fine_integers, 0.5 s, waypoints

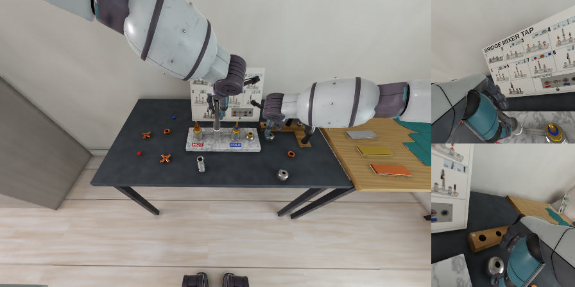R 740 -293 851, 1 -1 -100, 63 -77 2, 60, tips 21 18 153, 34 98 154, 9 99 155. L 721 -2 983, 0 -2 -100, -87 -49 1, 30, tips 21 -33 153, 33 -83 155, 9 -83 154. Base. Head 1 52. Camera 203 1 1407, 62 1 -78, 2 -100 0
73973,-29285,85067,29428,10526,101,5995,2123,1788,15305,3378,9797,15445,928,9851,15465,72056,-155,98255,27004,-15712,204,2965,2117,-3294,15301,3325,-8296,15462,899,-8302,15417,0,0,0,168,9006

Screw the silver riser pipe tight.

73982,-29214,85133,29426,10529,108,5976,2137,1762,15306,3377,9755,15447,921,9816,15459,71891,-156,98227,30469,-7511,-68,2024,2133,-3782,15287,3326,-7788,15444,900,-7875,15399,2,3,1,166,9007
